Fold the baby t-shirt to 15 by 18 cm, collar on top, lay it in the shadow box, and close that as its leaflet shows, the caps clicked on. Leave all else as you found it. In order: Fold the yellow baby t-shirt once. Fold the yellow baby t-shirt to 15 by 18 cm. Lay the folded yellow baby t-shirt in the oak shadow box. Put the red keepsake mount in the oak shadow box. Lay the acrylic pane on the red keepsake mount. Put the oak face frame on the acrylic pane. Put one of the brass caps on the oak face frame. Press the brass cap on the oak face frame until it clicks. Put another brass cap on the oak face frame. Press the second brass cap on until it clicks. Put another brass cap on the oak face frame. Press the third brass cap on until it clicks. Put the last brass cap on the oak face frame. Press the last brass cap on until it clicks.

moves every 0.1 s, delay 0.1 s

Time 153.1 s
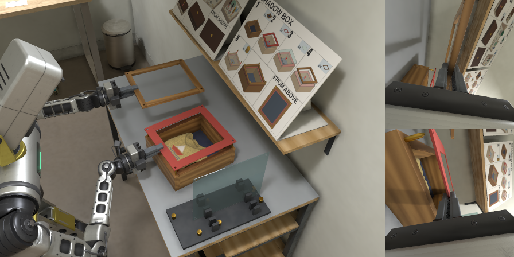C546 R476757473586500551500400500003e425768374 L447744542592500540500400500011e326749507

R500504500
R500505500
R500505500
R500504499e503499499
R500504499
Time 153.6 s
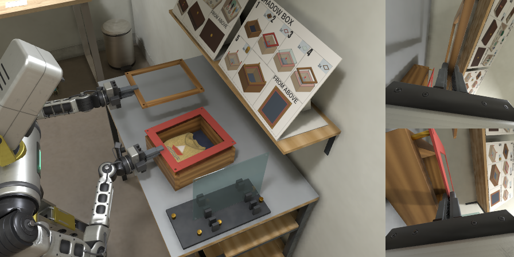C546 R476759473586500551500400500003e425768373 L447744542592500540500400500011e326749507

R500504500
R499503501
R499502500
R500501500
hold
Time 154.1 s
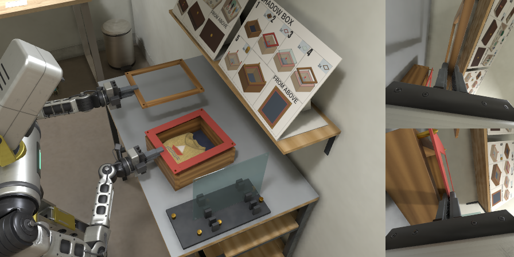C546 R476761473586500551500400500003e425768373 L447744542592500540500400500011e326749507

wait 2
R500500500
R500501500500500500500
R500502500500500501500
R500502500499500501500
R500501499499500501500
R500501499499500501510
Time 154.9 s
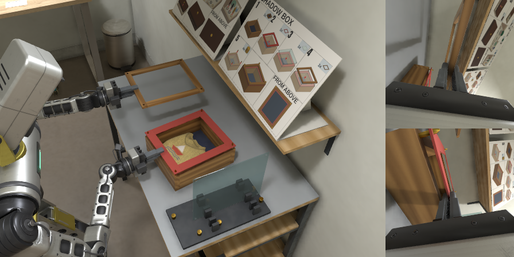C546 R476762473586502551502400501003e425768373 L447744542592500540500400500011e326749507

R500501500500500501507
hold
R500500500500500500500
hold
hold
hold
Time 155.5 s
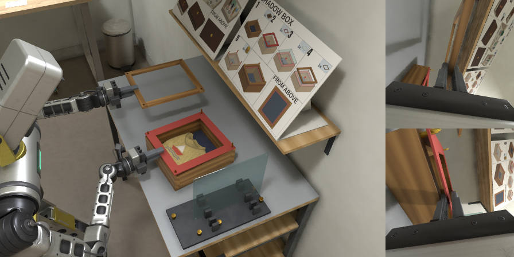C546 R476762473586503551503400502010e425768373 L447744542592500540500400500011e326749507

R498500499
R497500498
R496500497
R495500497
R495500497
R494500497
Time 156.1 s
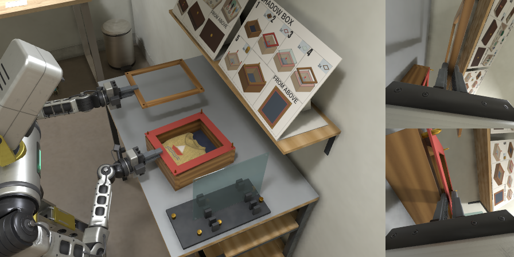C546 R474762472586503551503400502010e424769372 L447744542592500540500400500011e326749507

R494500497
R494500496
R494500496
R494500496
R493500495
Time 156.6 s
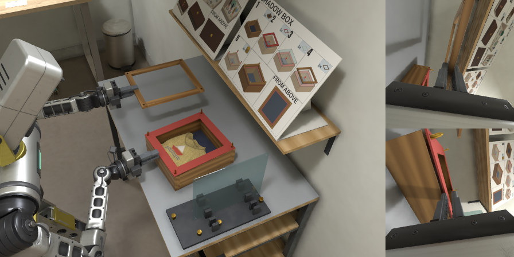C546 R470762470586503551503400502010e422770370 L447744542592500540500400500011e326749507

R492500494
R491500495
R492500495
R495500497
hold
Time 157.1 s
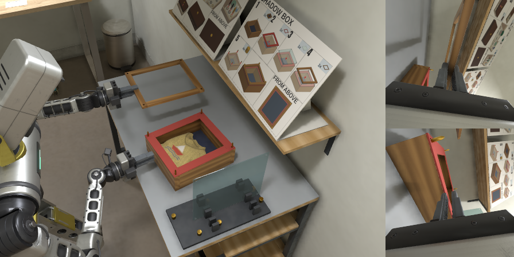C546 R466762467586503551503400502010e420772368 L447744542592500540500400500011e326749507

hold
hold
R502499495497500498500
R505497490493500496503
R507496485490501494500
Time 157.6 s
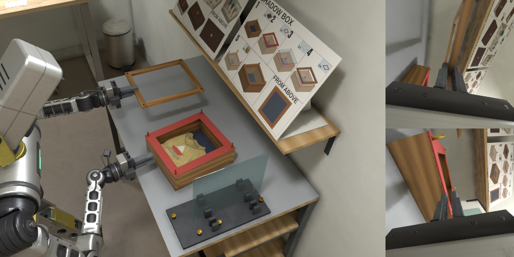C546 R467762465586504551500400507013e421771366 L447744542592500540500400500011e326749507

R509495481487501493500
R510495479486501492500
R511495478486501492500e515495481
R511496479486501492500
R511496479486501492503
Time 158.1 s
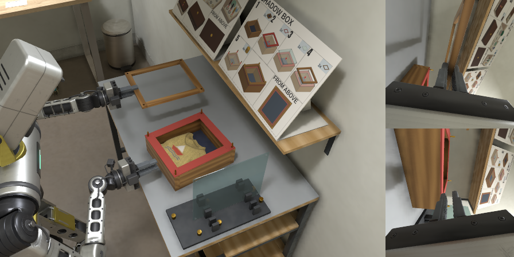C546 R472759454587504549486407533013e428769356 L447744542592500540500400500011e326749507

R510496480486501492500
R511496480486501492503
R512497479485501492500
R512497479485501492500
R511497480486501492500
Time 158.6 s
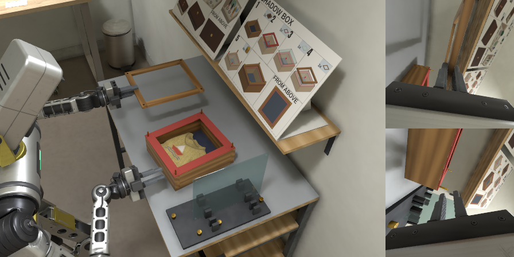C546 R478757442589505546474423558017e434765345 L447744542592500540500400500011e326749507

R511498480486501492500
R511498479486501492500
R511498478486501492503e511486479
R511499478486501492500
R511498479486501492500
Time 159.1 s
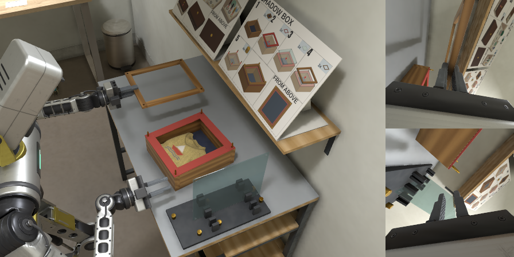C546 R484756430590504543465446577020e439759334 L447744542592500540500400500011e326749507

R511498479486500492500
R512498479486500492500
R513499480486501492500
R513499481486501492500
R514499482486501492500
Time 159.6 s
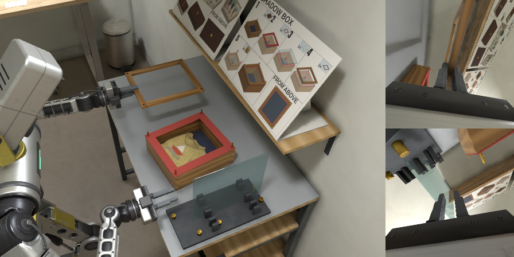C546 R491755419591502542460475588020e441751324 L447744542592500540500400500011e326749507

R516499483486501492500
R517499486488501493500
R517499489491501495500
R514499493494501497500
R511499496496500498500
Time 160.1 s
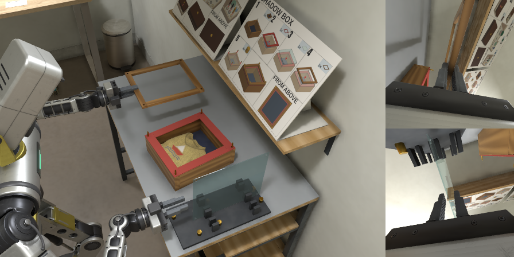C546 R499755412592500540460498592020e443745318 L447744542592500540500400500011e326749507

R506500498498500499500
hold
hold
R502500501
R505500503
R508500504
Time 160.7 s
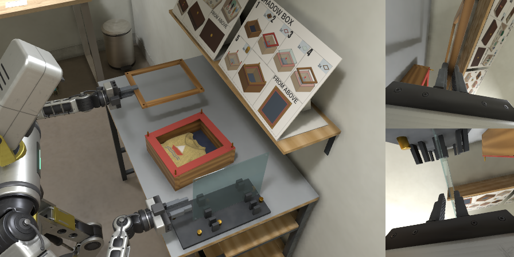C546 R502755411592500540460500592020e443745319 L447744542592500540500400500011e326749507

R509500504
R510500505
R510500505500500500497
R510500505
R510500504
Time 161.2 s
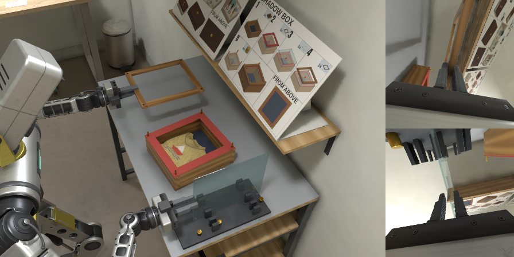C546 R507755414592500540460500592017e446745322 L447744542592500540500400500011e326749507

R510500504
R510500505
R509500504e506497505
R508500503
R505500503
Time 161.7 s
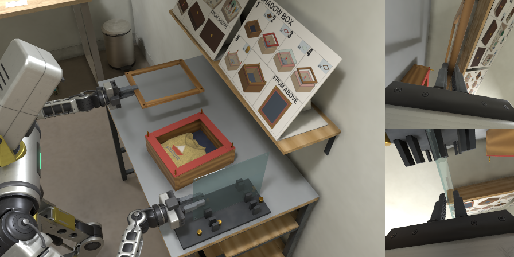C546 R512755416592500540460500592017e448744325 L447744542592500540500400500011e326749507

R503500502
hold
R501500500
R500500500500500500492
hold
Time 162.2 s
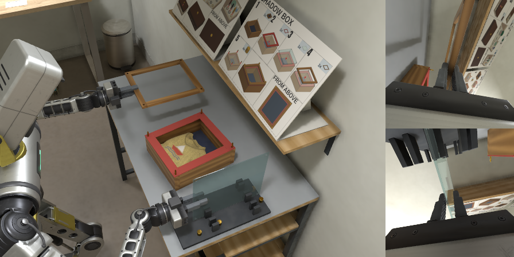C546 R514755417592500540460500592013e448744325 L447744542592500540500400500011e326749507

R500500500500500500492
hold
hold
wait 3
R500498499
R499495499
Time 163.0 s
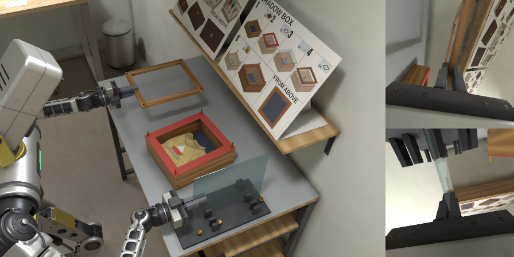C546 R514755417592500540460500592003e448744325 L447744542592500540500400500011e326749507

R498492499
R497491498500500499500
R494492497
R492492496
R492493496
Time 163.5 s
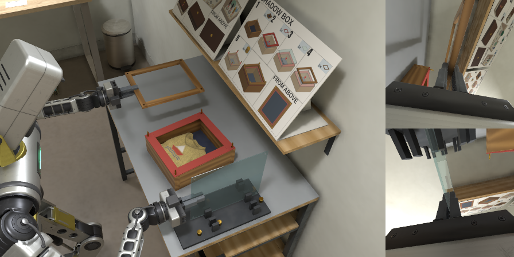C546 R511751416592501540460500592003e448742323 L447744542592500540500400500011e326749507

R492493497
R494493497501500498500
R496492498
R496491498
R497490499
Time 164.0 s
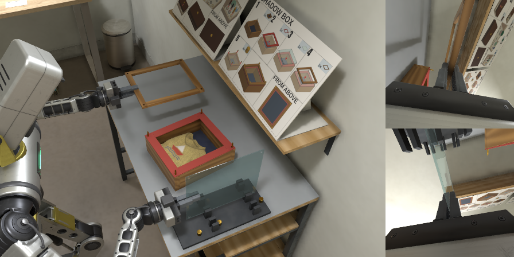C546 R508747414592500540460500592003e448741321 L447744542592500540500400500011e326749507

R497489499
R498489499
R499490499
R499491500
R499493500
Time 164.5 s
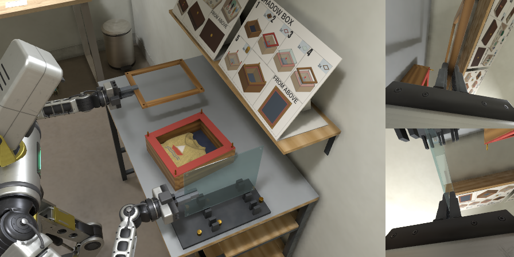C546 R507742414592500540460500592003e448740320 L447744542592500540500400500011e326749507

R500495500
hold
hold
hold
R497494503502500500500
R495486507504500501500
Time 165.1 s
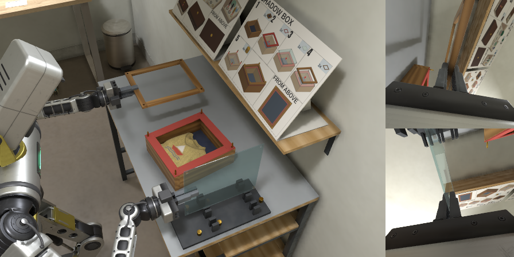C546 R507741414592500540460500592003e449739320 L447744542592500540500400500011e326749507

R494479511506500502500
R492475514507499503500
R491475516508499503500
R491478516508499503500
R491484516508499503500
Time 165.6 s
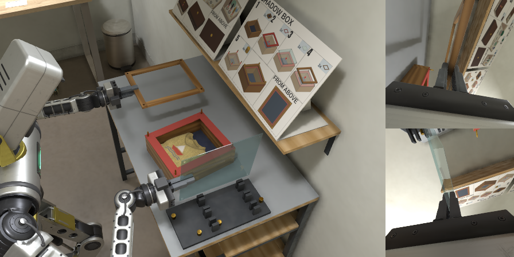C546 R503729421591501541460486590003e453740328 L447744542592500540500400500011e326749507

R491490517509499503500
R491495518511499505500e503506520
R490499518512499506500
R490501518513499506500
R490501518513499506500
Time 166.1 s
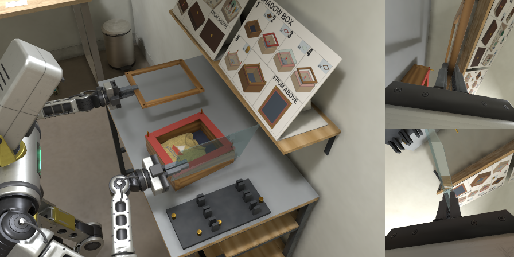C546 R498726431590502543461465585003e454744339 L447744542592500540500400500011e326749507

R490501519513499506500
R489502519513499506500
R489502520513499506500
R490502520513499506500
R490503519513499506500
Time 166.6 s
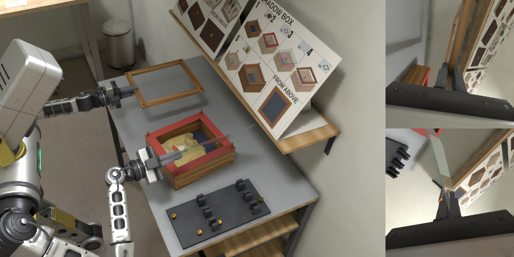C546 R493727442590502544466440572003e451751351 L447744542592500540500400500011e326749507

R491503519513499506500
R491503519513498506500
R492503519513498506500
R492504519513499507500
R492506519513499507500
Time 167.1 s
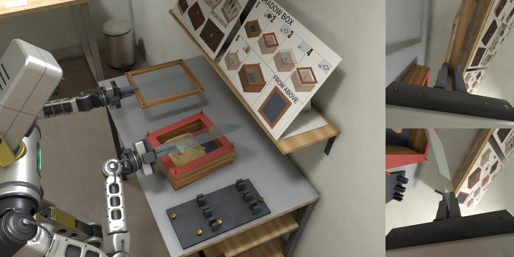C546 R488729453588502547473420554003e446757362 L447744542592500540500400500011e326749507

R492508520513499506500
R493510520513499506500
R493512520512499506500
R493513519512499506500
R493514518513499506500
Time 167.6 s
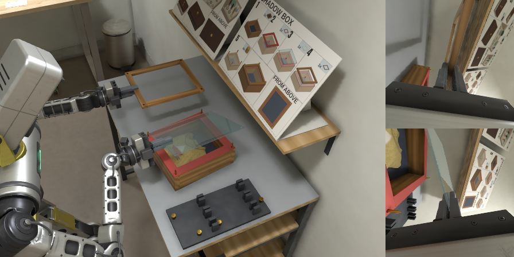C546 R485735464587502549484407533003e438762371 L447744542592500540500400500011e326749507

R494515517513499506500
R495516516513498506500
R495517514513498506500
R496518512511499506500
R497519510508500504500e493502505
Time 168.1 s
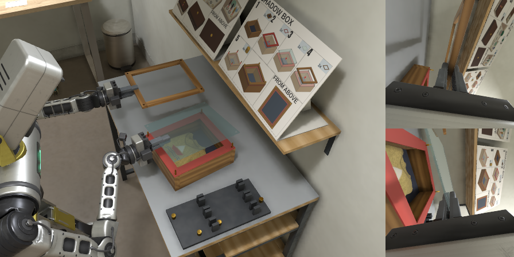C546 R482745473586500551495400508003e430765376 L447744542592500540500400500011e326749507

R498519507505500502500
R499517505503499501500
R499514503502499501500
R499509502
R500504500501501500500
